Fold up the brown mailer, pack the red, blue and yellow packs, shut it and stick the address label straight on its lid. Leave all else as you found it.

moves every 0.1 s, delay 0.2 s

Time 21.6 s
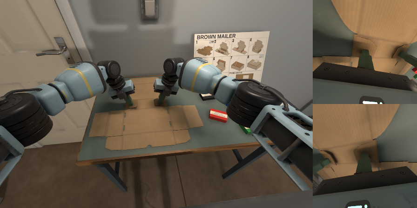C547 R504623368473596498596527510000e561561306 L466624363527596503596473511000e423559291 E494547

hold
R502496500e504493502 L497494501500500501500
R508484501499500498500e507487503 L492484500499500503500
R519474503501500493500 L481475499499500507500
R528474502501500488500 L471475496499500511500
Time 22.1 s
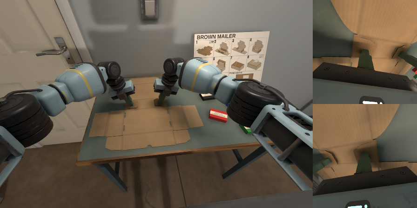C547 R504622368473596497596527511000e563558306 L465622363526596503596474511000e422557291 E494547

R538483499501500487500 L463484491499500513500
R542496493501500488500 L460496484499500512500
R537504479501500491500 L469504472499500509500e462492488
R527506464500500494500e546496492 L482506460499500506500e459492484
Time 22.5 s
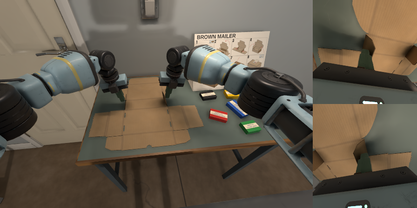C547 R518613368490599499599511511000e572553307 L452613360510599501599489512000e413551289 E494547

R521508454500500496500e546498489 L489507451499500504500e459495481
R519510449500500497500e543501487 L492509446499500504500e462498480
R518511446500500497500e539502486 L493510444499500504500e466499479
R518510446500500497500e535502485 L494510444499501503500e470500479
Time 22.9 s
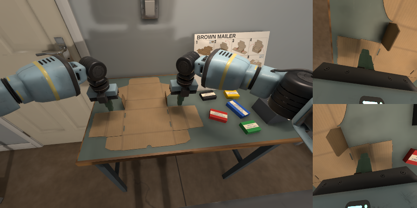C547 R531617349499600501599501511000e592552302 L444617339500600501599499512000e395548281 E494547

R518511445499500496500e531502485 L494510443499501503500e473501479
R517510446499500496500e527503485 L494510444498500503500e477502480
R512511462e518504489 L495511460e485503487
R505512484 L498512484499500501500
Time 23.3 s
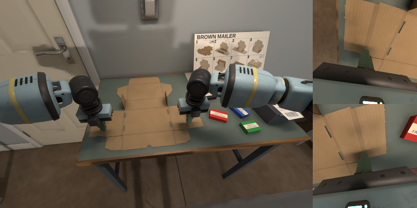C547 R539621325505600501599495511000e606553296 L441621314496600500599504511000e382548272 E494547

R501513497 L500512498
R499511502 L501511501
R499508501 L501508500
L500504500
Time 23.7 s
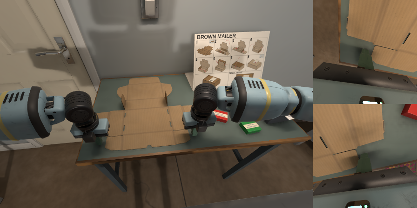C547 R540625321505600501599495511000e608555294 L440626310495600499599505511000e381550271 E494547

hold
hold
R490505499 L508502500
R483504499 L514500499
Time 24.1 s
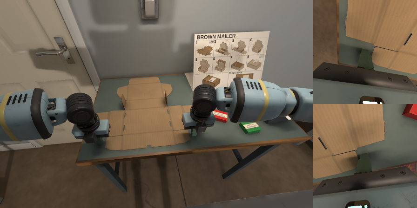C547 R540625322505600501599495511000e608555295 L440626310495600500599505511000e381550271 E494547

R485500499 L512500500
R492496499
R494489500500499503500
R493484500499499506500
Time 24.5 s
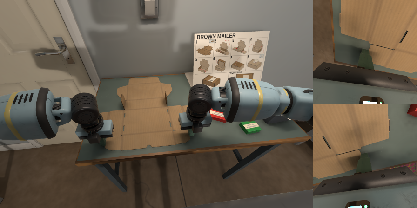C547 R537624321507600501599493510000e605555296 L444626310494600499599506511000e384550273 E494547

R490480499499499512500
R484477498498500517500
R475479497498500518500e509497494
R468486497498500516500e499500500
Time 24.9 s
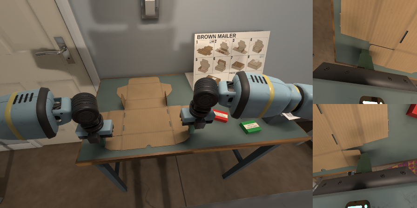C547 R534616321492600499599508511000e610553293 L443626310494600499599507511000e384551273 E494547

R461497496499499511500e486505508
R461504496500500505500
R464512496500500503500
R471519497499500503500
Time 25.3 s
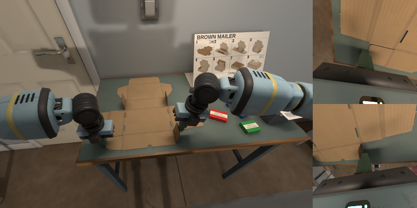C547 R519614319477597498597523511000e605555296 L444626310494600499599506511000e384551273 E494547

R481520498499500503500
R489518499
R494515499
R497513499500500501500
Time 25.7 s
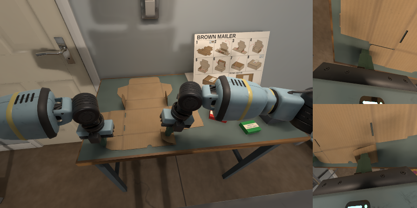C547 R510621318473596497596527511000e598561298 L444626310495600499599505511000e384551273 E494547

R499507500 L503502500
R499507500500500500500 L505503500
L504499500
L503495500500500499500
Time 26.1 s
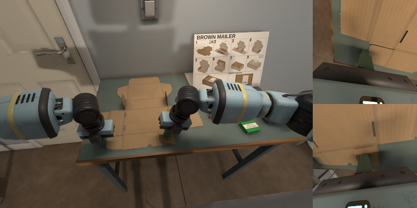C547 R509623319473596497596527511000e598562299 L444626310494600499599506512000e384551274 E494547

L504489501500500497500
L505485501500500494500
L509480502501500488500
L515477502502500483500
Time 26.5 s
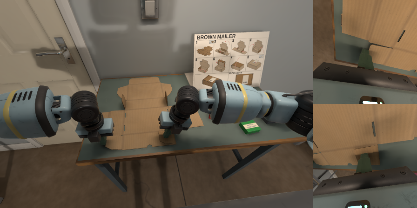C547 R509623319473596497596527511000e597562299 L445622310497600499599503512000e383550272 E494547

L523480503502500483500
L530486504502500485500e500500500
L537496505501501490500
L539504505500500495500
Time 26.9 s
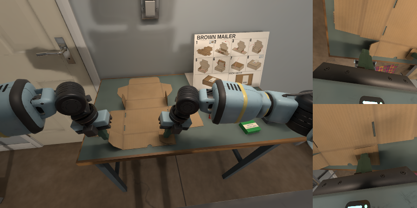C547 R509623319473596497596527511000e597562299 L455613311521598502597479512000e379549269 E494547

L536513504500500497500
L529519504501500497500
L519520502500500497500
L510518502500500498500
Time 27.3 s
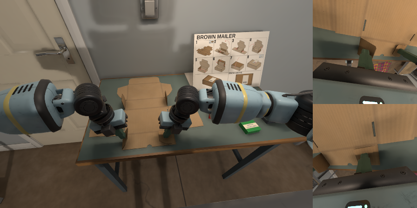C547 R509623318473596497596527511000e597562299 L469618313525597503596475511000e388553276 E494547

L505514501
L502510501500500499500
L500506501
hold
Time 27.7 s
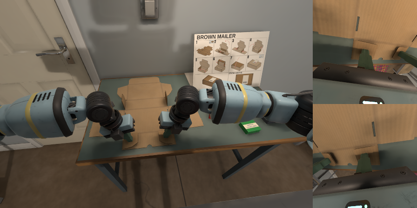C547 R509623318473596497596527511000e597562299 L472624313527596503596473511000e390557277 E494547

hold
R503496500500500499500e502494501 L496492500500500501500e498491500
R508484501500500498500e504487501 L491483500500500503500
R518475502501500493500e506480501 L482475499499500507500
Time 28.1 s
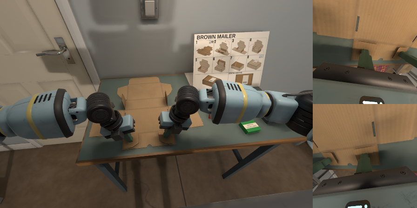C547 R510622318474596497596527511000e598561299 L471623313527596503596473511000e390556277 E494547

R527474504501500489500 L472475497498500512500
R534484515501500488500 L461484500499500513500
R534495527501500489500 L453496505499500513500
R515503536 L450503514499500510500e488492490
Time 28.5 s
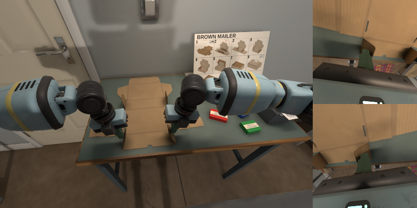C547 R520613321487599499598513511000e601553299 L460613312513599502598487511000e386548275 E494547

R493506540500500499500 L449505524499500507500e490495491
R475509534500500502500 L448507529499500505500e491499492
R466512524500500503500 L449508530499500505500e494500495
R462513517500500503500 L450507530500500505500
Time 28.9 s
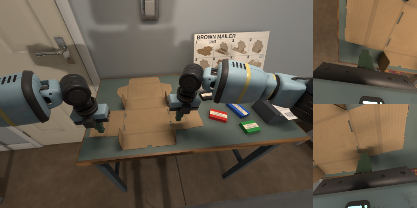C547 R520615337491600499599510511000e593553302 L438615321501600500599499512000e381546271 E494547

R464512515500500503500 L453505529500500505500
R477507509 L471504517
R492503503501500501500 L491502506
R500500500
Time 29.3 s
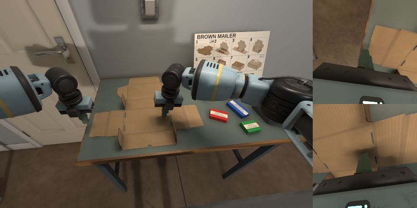C547 R506619343487599498599513511000e580557305 L419617332495600498599505512000e381546270 E494547

hold
hold
hold
R500507500e499499500 L502511500
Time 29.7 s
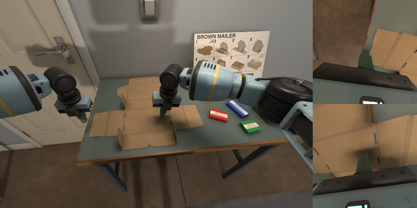C547 R506620343487599499598513511000e580557305 L419617332495600499599505512000e381546270 E494547

R501514500 L503521500501500500500
R500517500499500501500 L503522500
R500516500 L503516500
R500510501 L508509501
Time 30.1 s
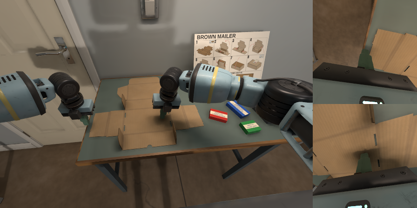C547 R506624343486599498598514511000e579559305 L420624332495600500599505512000e382550271 E494547

L511504502
R500510500 L509500502
L505496501
L505489502500501497500
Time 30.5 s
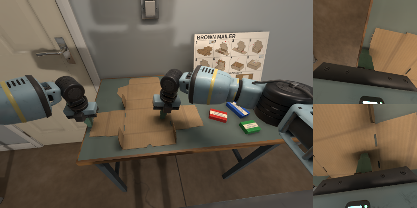C547 R506625344486599498598514511000e579559305 L422626333494600500599506512000e383551273 E494547

L507482502500501494500
L512477503501500488500e492491493
L518474503502500483500
L527477504502500482500
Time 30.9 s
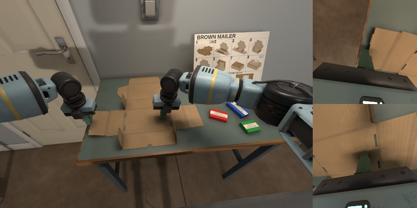C547 R506625344486599498598514511000e579559305 L423619333502600500599498512000e381549271 E494547

L533483504501501485500
L534490504501501490500
L529491504501500495500
L530486504500500497500
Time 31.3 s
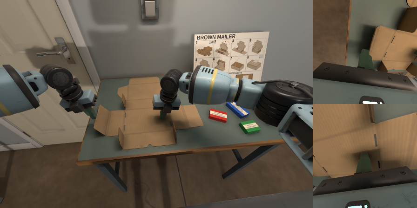C547 R506625344486599498598515511000e579559305 L436611334522597503597478511000e380549270 E494547

L534482505e516490515
L540486505
L544492505
L543500505
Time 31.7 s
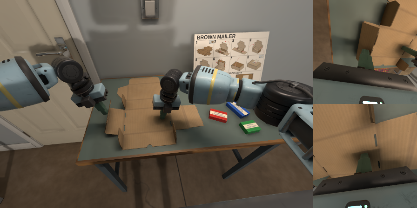C547 R506624343486599498598515511000e579559305 L449605336524597503596476511000e387546276 E494547

L535503505
L506488502500501501500e505491503
L479467498501504502510e487480492
L477454496504513499507e481479487
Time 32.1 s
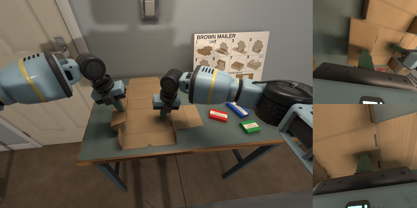C547 R506625343485599498598515511000e579559305 L462602337523597503597477510000e395545282 E494547

L491456494506522496519e487483490
L509475493508528496500
R500508500 L524500491509532497540
R501493500 L531514491509533497527
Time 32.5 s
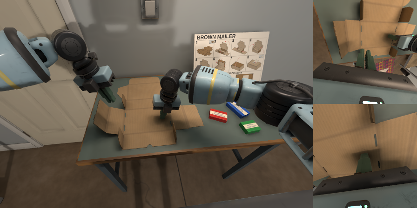C547 R506625344486599498598514511000e579559305 L458586334527596504595474480020e389538278 E494547

R506479501500500499500 L533517491510532497534
R524476504501500497500 L534518488510532497500
R544485505501500495500 L535520486510532498524e514512509
R555495505500500495500e535491491 L535526485509530498500e515514509
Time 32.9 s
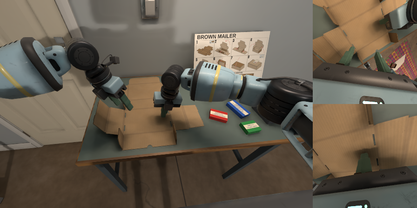C547 R511618344488599499599512511000e583556304 L472592329533594503572477434069e394544281 E494547

R558500506500500494500e534492489 L534530485508527498515e516518508
R558502507500500493500e531494488 L533532484507525497500e517520507
R557502506500500493500e529495487 L532533484507523497513e518520507
R558502506501500494500e529495486 L531534484507522498500e519520506
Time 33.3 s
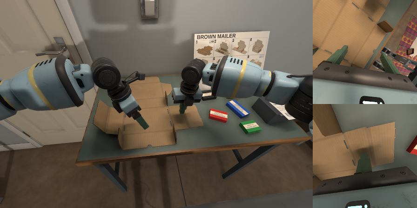C547 R535617346497600500599503511000e597552300 L487605323536593500537486408097e401551284 E494547

R554502506501500494500 L529531484506520498500e520517506
R533501504500500496500 L518519490504513499500e512511503
R511500501
hold
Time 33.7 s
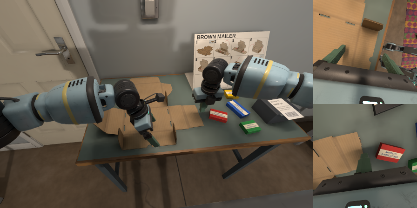C547 R556617349504600500599496511000e607550295 L499617316538593497509493401110e408558287 E494547

hold
L501500500
R500501500
hold
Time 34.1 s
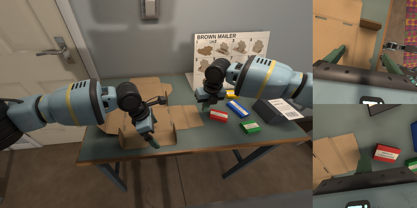C547 R557617349505600500599495511000e608550295 L499617317538593497508494401110e409558287 E494547

R500502500
hold
hold
hold
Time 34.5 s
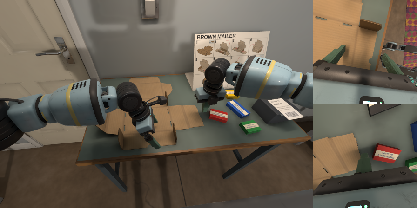C547 R557618349505600500599495511000e608551295 L499617317538593497509494401110e409558287 E494547

R500510500 L499508502
R500519501 L499517504
R500520500500500499500 L499521504
R498515500 L499518503
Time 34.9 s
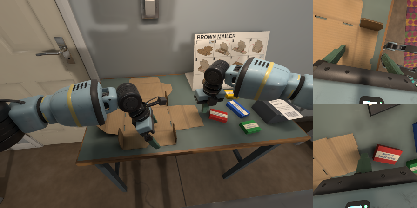C547 R557622349505600500599495511000e607553295 L499620318538593497509494401110e409560287 E494547

R493509499 L499511502
R489503499
R490500500
R494496500
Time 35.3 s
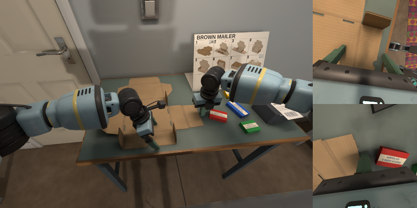C547 R555625349506600501599494510000e605555297 L498624319538593499509495400109e409562287 E494547

R495490500500499503500 L499506500
R494483500499499506500
R488477500499500512500
R482475499498500517500
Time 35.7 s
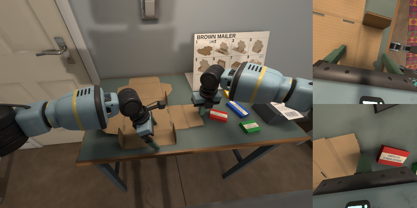C547 R554621349503600500599497511000e606553296 L498624319538593499509496400109e409562286 E494547

R474478498498499517500e506496497
R468483497498499515500e500498500
R466488497499500511500e495500503
R469493497499500506500
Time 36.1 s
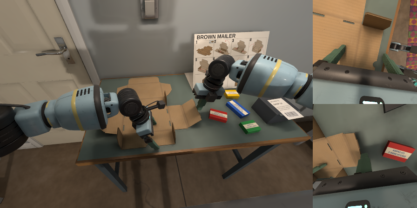C547 R545611348481598498598519511000e609551294 L498624319537593500509496401109e409562287 E494547

R468492497
R464487496
R459485496
R457490496
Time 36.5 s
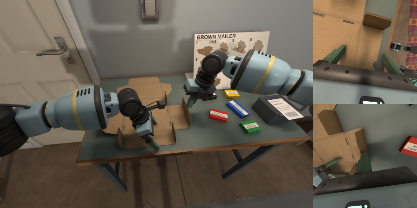C547 R532606346476597497597524511000e603551298 L498624319538593500509496400109e409562286 E494547

R458500496e471497513
R466503497
R494486500501498499500
R521465503501495498510
